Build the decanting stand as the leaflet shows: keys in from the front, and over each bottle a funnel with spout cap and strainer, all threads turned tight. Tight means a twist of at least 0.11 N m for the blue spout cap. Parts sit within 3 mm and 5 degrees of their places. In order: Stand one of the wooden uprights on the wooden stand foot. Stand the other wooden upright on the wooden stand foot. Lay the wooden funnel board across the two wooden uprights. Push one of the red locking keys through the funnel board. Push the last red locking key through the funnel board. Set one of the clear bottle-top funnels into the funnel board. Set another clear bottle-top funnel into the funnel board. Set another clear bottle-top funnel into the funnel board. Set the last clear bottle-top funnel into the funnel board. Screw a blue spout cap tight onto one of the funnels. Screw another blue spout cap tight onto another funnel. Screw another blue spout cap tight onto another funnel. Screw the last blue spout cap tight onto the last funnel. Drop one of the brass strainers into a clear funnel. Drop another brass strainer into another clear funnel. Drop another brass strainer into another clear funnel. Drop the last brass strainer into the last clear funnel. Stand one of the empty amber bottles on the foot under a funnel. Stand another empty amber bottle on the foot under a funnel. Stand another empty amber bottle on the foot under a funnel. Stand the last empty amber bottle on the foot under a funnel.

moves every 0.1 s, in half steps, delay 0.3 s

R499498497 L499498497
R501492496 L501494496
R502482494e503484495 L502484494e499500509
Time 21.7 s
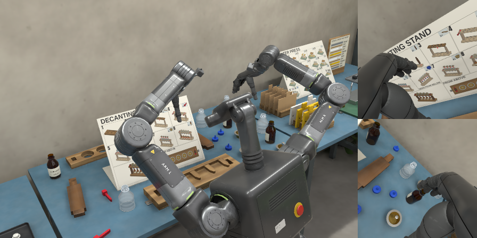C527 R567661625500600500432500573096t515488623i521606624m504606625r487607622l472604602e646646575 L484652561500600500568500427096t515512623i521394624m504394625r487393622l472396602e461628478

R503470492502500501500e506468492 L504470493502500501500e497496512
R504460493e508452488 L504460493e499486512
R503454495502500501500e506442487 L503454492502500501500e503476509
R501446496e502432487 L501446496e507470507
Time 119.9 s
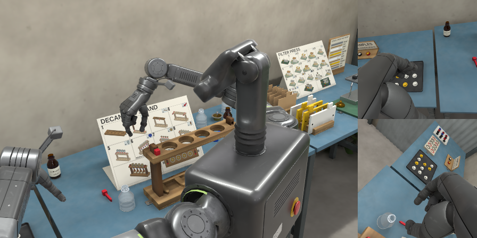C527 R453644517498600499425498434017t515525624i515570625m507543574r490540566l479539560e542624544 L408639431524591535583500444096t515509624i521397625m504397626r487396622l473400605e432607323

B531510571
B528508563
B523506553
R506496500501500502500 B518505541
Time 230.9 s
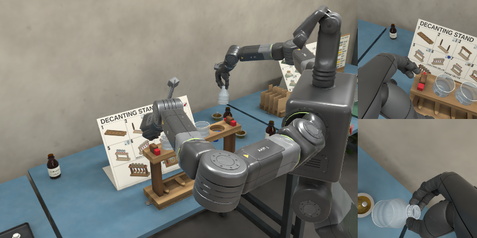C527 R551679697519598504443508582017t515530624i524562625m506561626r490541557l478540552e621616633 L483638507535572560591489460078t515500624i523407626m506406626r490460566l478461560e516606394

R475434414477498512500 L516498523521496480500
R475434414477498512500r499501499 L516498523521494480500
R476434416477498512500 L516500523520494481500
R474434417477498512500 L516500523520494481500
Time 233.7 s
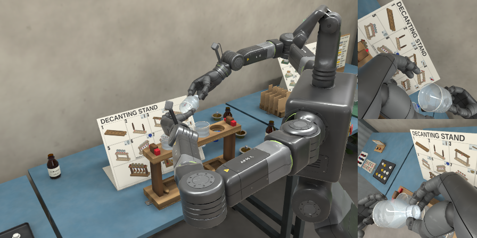C527 R510635561471535411418538542016t515530624i524562625m506561626r490543556l478542551e614609632 L496636531544500590583462459078t515500624i523407626m506406626r490460566l478461560e508623401

hold
R500498500
hold
hold
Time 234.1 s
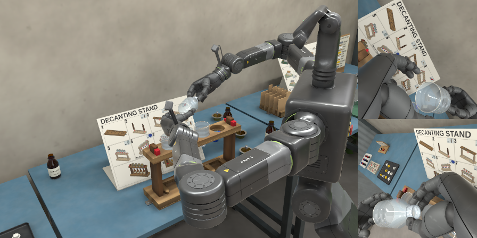C527 R510635559470533410417538541016t515530624i524562625m506561626r490543556l478542551e612609632 L496636531544500590583462459078t515500624i523407626m506406626r490460566l478461560e508623401

hold
R503498501 L503500501
hold
hold
hold
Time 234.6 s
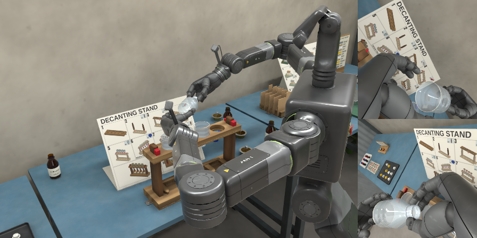C527 R509635559470533410417538541016t515530624i524562625m506561626r490543556l478542551e612609632 L496636531544500590583462459078t515500624i523407626m506406626r490460566l478461560e508623401

L508500516502500499500
L516500532505500497500
L519500538
L516496532502498499500
L510496520
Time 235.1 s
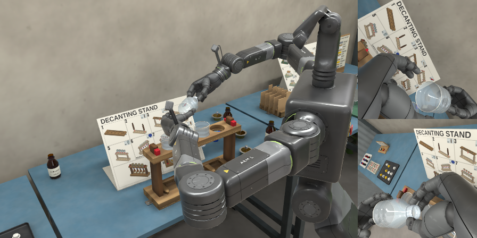C527 R510635559470533410417538541016t515530624i524562625m506561626r490543556l478542551e612609632 L497636532544499590583462459078t515500624i523407626m506406626r490460566l478461560e507624402

hold
hold
hold
Lt500495500i500504500m500505500
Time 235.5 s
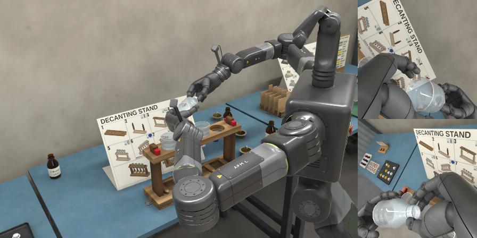C527 R509635559470533410417538541016t515530624i524562625m506561626r490543556l478542551e612609632 L500636539544497590583462459078t515500624i523407626m506406626r490460566l478461560e504632408

hold
L502498499t500495500i500504500
Lt500495500i500504500m500505500
Lt500495500i500504500m500505500
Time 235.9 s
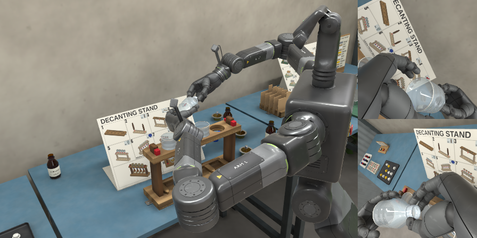C527 R510635559470533410417538541016t515530624i524562625m506561626r490543556l478542551e612609632 L500636539544497590583462459076t515499624i523408626m506407626r490460566l478461560e504632408

Lt500495500i500504500m500505500
Lt500496500i500504500m500505500
Lt500496500i500504500m500505500
Lt500496500i500504500m500505500
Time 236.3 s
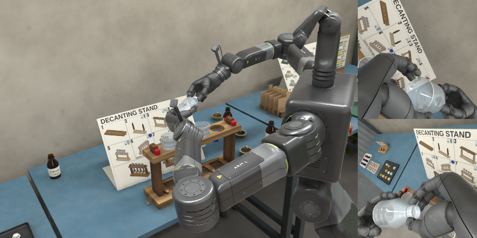C527 R510635559470533410417538541016t515530624i524562625m506561626r490543556l478542551e612609632 L500636539544497590583462459063t515492624i523414626m506414626r490460566l478461560e504632408

Rt500515496 Lt500496500i500505500m500506500
Lt500501500i500505500m500506500
Li500505500m500500499
Lt500498500i500501500m500501499
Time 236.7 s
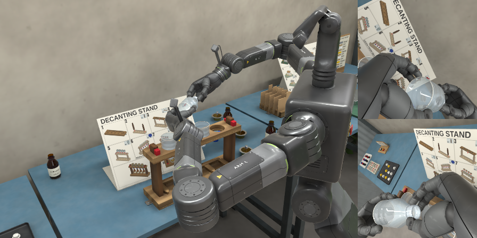C527 R510635559470533410417538541016t515530624i524562625m506561626r490543556l478542551e612609632 L500636539544497590583462459053t515488624i523419626m506420626r490460566l478461560e504632408

Lt501491500i500501500m500503499r500500499l501500499
Lt501486499i500503499m500506499r500500497l501500497
Lt501485499i500505499m500507499
Li499506499r500500497l501500497
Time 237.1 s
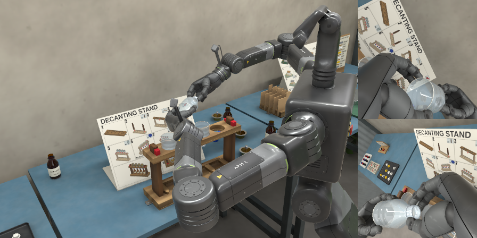C527 R510635559470533410417538541016t515530625i524561625m506561626r490543556l478542551e612609632 L500636539544497590583462459052t515489624i524422626m506422625r490460566l478461560e504632408

Lt501486498i499507499m500508498r500500497l501500497
hold
Lm500508498r500500497l500500498
Lr500499497l500500498
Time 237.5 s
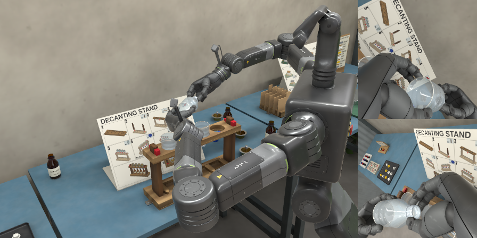C527 R509635559470533410417538541016t515530624i524562625m506561626r490543556l478542551e612609632 L500636539544497590583462459049t515486625i524422625m506423625r490460562l479461556e504632408

Rt500507498i499497499m500496498
Rt500499500i500499500m500499500 Lr500499498l500499498
Ri500501500m500501500
Rt500499500i500502500m500502500
Rt500499500i500503500m500503500 Lr499499499l500499499
Rt500498500i500503500m500503500
Rt500492500i500508500m500509500r500500503l500499503
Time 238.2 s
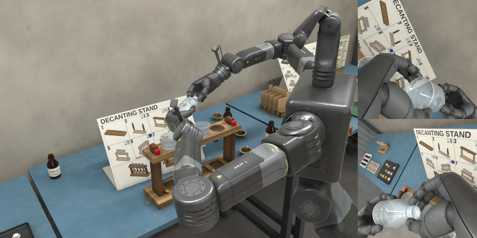C527 R510635559470533410417538541019t515528625i524563625m506562626r490543556l478542551e612609632 L500636539544497590583462459049t515487624i524423625m506423625r490459557l479460552e504632408

Rt500491500i500509500m500511500r500499503 Lt500486498r500498499l500499499
Rr500498507l501498506
Rm500504499r500499504l501499504
Rt500499500l500500503
Rr500500502l500500502
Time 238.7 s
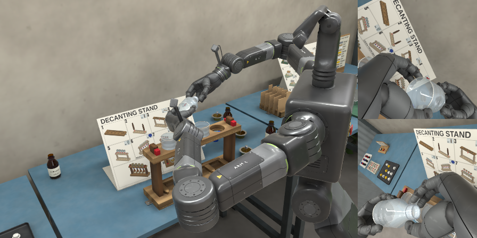C527 R510635559470533410417538541034t515522625i524571625m506571626r490542558l478541553e612609632 L500636539544497590583462459049t515487624i524423625m506423625r490458556l478459551e504632408

R505494511 L506498504496504506500
R511488530r500500502 L515498512488510517500
R520484548507498501500r500500502l501500501 L522496521481514525500e480442523
R526488561518496500500l501500501 L523496524479514529500e479434530
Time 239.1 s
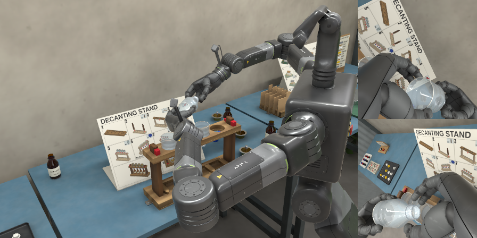C527 R510635559470533410417538541041t515519625i524574625m506575625r490541562l478540557e612609632 L500636539544497590583462459049t515487624i524423625m506423625r490457556l478458551e504632408

R529492562527494500500 L523496524479514529500
R527500554533494499500r500499501 L524498521479514529500
R523502546536494500500 L523498520478516527500
R522502545538494499500 L523498520478516527500
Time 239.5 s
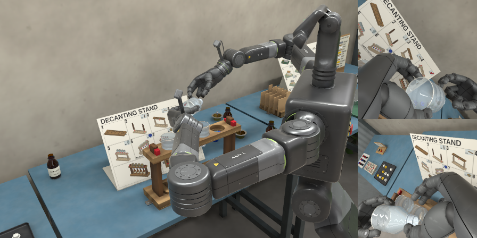C527 R513633568471538412417535543041t515519625i524574625m506575625r490541565l479539559e619610632 L503637542550514585584470455049t515487624i524423625m506423625r490457556l478458551e501622412

R522504545535494498500 L523496520479514529500
R523504546538494499500 L524496521479514529500
R522504545536494500500 L525498523479516529500e496442549
R524504544536492500500 L525498523479516529500
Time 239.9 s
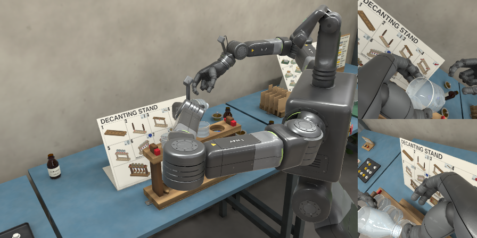C527 R518635579475558422415525546041t515519625i524574625m506575625r490540566l479539559e625610632 L508637546554537576584479450049t515487624i524423625m506423625r490457556l478458551e498611420

R524504544536492500500 L524498521479514529500
R523504542537494497500 L526496521478514527500
R522504540535494498500 L527496522479516529500
R520504535531494500500e519496497 L524498521479514529500
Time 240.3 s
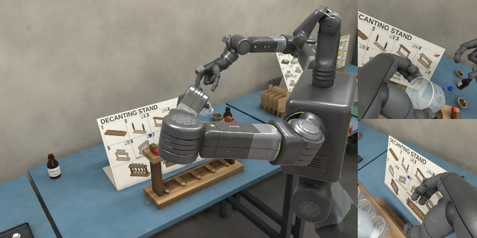C527 R523637589478576439413513547041t515519625i524574625m506575625r490540566l479539559e629610632 L513638551552559562582488443049t515487624i524423625m506423625r490457556l478458551e497600429

R514502524522496500500 L526500521479514529500
R507500510 L527498522479514526500
L527498522479516526500
R501498497502500499500 L526498521479516529500e525452563
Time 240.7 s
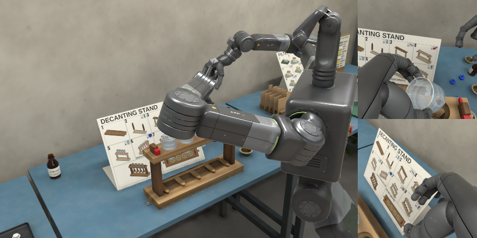C527 R527638599481589458411502545041t515519625i524574625m506575625r490540566l479539559e633610632 L517639555544577546577495436049t515487624i524423625m506423625r490457556l478458551e497590441

L526500521479516529500
L527500522479514529500
L527500522479514529500
L527500522479514529500
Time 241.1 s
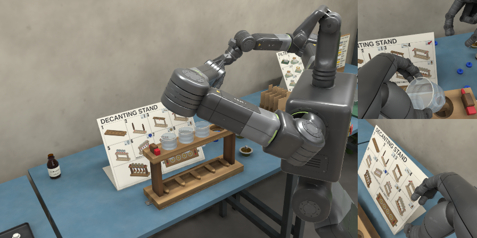C527 R528639601482591462410500544041t515519625i524574625m506575625r490540566l479539559e634609632 L522640560532590529570499429049t515487624i524423625m506423625r490457556l478458551e501581453

L529504521480516528500
L528510520480516528500
L522520516484512522500e535482556
L513534507490506512500
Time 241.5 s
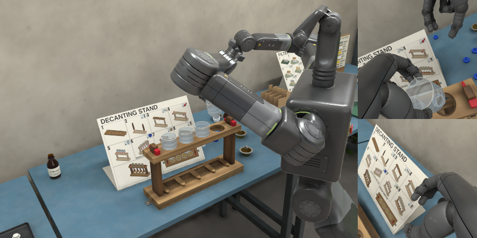C527 R528639601482591462410500544041t515519625i524574625m506575625r490540566l479539559e633609632 L527640564514598512562500422049t515487624i524423625m506423625r490457556l478458551e507574467

L504532500
R498498496 L500516496
hold
hold
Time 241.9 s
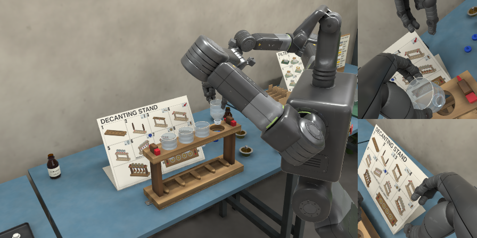C527 R528639601482591462410500544041t515519625i524574625m506575625r490540566l479539559e633609632 L531645568500600500555500417049t515487624i524423625m506423625r490457556l478458551e513571478

hold
hold
R501498497
hold
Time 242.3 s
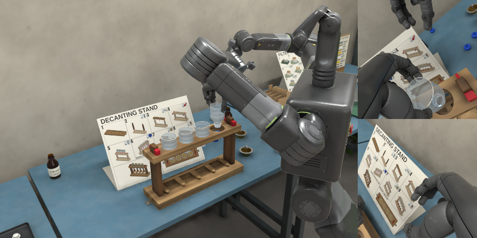C527 R528639601482591462410500544041t515519625i524574625m506575625r490540566l479539559e633609632 L531647567500600500555500417049t515487624i524423625m506423625r490457556l478458551e513572478

R500500496
hold
hold
hold
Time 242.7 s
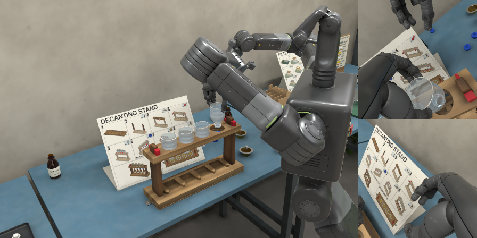C527 R528639601482591462410500544041t515519625i524574625m506575625r490540566l479539559e633609632 L531647567500600500555500417049t515487624i524423625m506423625r490457556l478458551e513572478

L501514497501500502500
L499530498
L501540497
L501538497501500502500
L501538497
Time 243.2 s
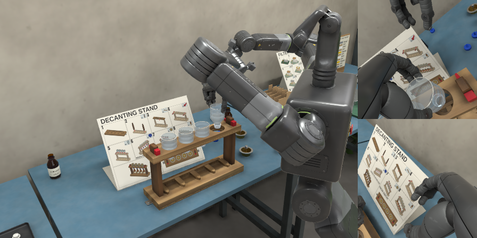C527 R528639601482591462410500544041t515519625i524574625m506575625r490540566l479539559e633609632 L531649567499600500555500417049t515487624i524423625m506423625r490457556l478458551e513572479

L501536497
L501532497e499512516
L501526497
L501514497
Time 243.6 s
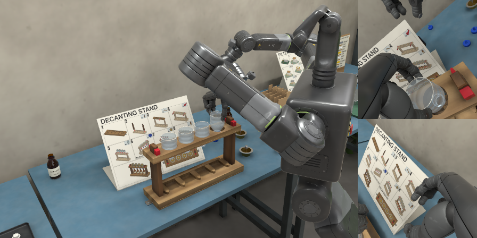C527 R528639601482591462410500544041t515519625i524574625m506575625r490540566l479539559e633609632 L531658568499600500555501417049t515487624i524423625m506423625r490457556l478458551e512576482

hold
hold
hold
hold
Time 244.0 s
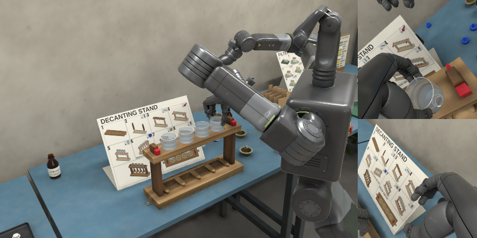C527 R528639601482591462410500544041t515519625i524574625m506575625r490540566l479539559e633609632 L531662568499600500555501417049t515487624i524423625m506423625r490457556l478458551e511578484

hold
L498498496
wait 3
Lt500493500i500503500m500504499
Lt500501500i500501500m500501500
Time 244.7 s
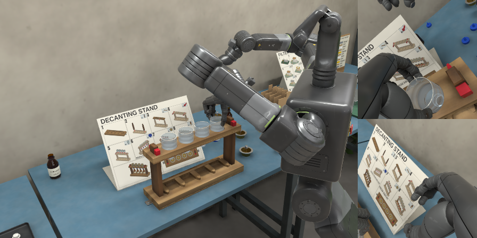C527 R528639601482591462410500544041t515519625i524574625m506575625r490540566l479539559e633609632 L531662567499600500555501417049t515487624i524423625m506423625r490457556l478458551e511578484

Li500499500m500499500
Lt500501500i500498500m500498500
Lt500501500i500497500m500497500
Lt500502500i500497500m500497500
Lt500507500i500491500m500491500r500502504l500501503
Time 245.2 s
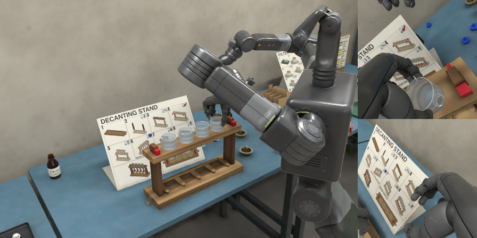C527 R528639601482591462410500544041t515519625i524574625m506575625r490540566l479539559e633609632 L530662567499600500555501417052t515490624i524422625m506422625r490457556l478458551e511578484

Lt500508500i500491500m500490500r500501504
Lt500505500i500493500r500502507l501502506
Ll500501503
Lr500500504l500500503
